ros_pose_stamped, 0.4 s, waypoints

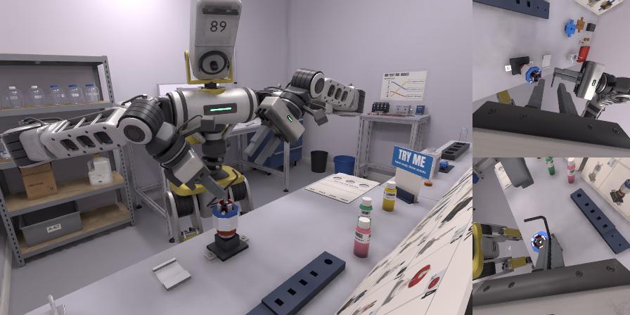R 406 -156 177, 0 64 -77, 99 -13 -10, 3. L 409 -63 241, 1 -71 -71, 0 -71 71, 26. Base. Camera 860 -354 394, -84 45 -28, 48 87 -4
right_pose: {position: {x: 0.4060, y: -0.1563, z: 0.1767}, orientation: {x: -0.719, y: -0.607, z: -0.219, w: 0.257}}
right_gripper: {position: 0.0033}
left_pose: {position: {x: 0.4093, y: -0.0627, z: 0.2407}, orientation: {x: 0.924, y: 0.001, z: 0.003, w: 0.383}}
left_gripper: {position: 0.0264}
base: {forward: 0.0000, left: 0.0000, turn_left: 0.000}

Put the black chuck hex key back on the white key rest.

right_pose: {position: {x: 0.3924, y: -0.2091, z: 0.1434}, orientation: {x: -0.881, y: -0.428, z: -0.091, w: 0.181}}
right_gripper: {position: 0.0003}
left_pose: {position: {x: 0.4098, y: 0.0073, z: 0.2443}, orientation: {x: 0.924, y: 0.002, z: 0.003, w: 0.383}}
left_gripper: {position: 0.0600}
base: {forward: -0.0002, left: 0.0000, turn_left: 0.000}
